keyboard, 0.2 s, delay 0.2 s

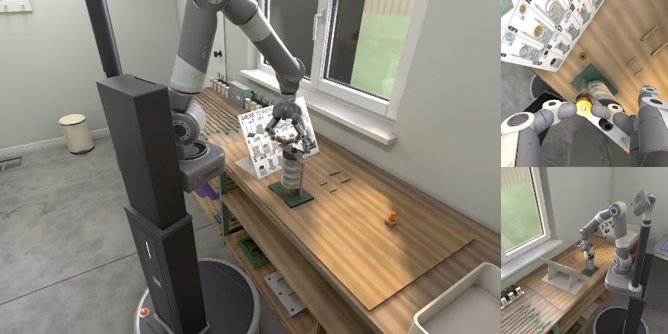R 139 551 1065, 0 100 0, 95 0 -30, 21, tips 0 -24 158, 30 103 174, 0 20 160, -30 95 176. Base. Camera 780, 0 53 85, 100 0 0

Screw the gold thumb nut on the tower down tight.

> q7 z7 thumb 0 -3 0 index 0 -1 0 middle 0 3 0
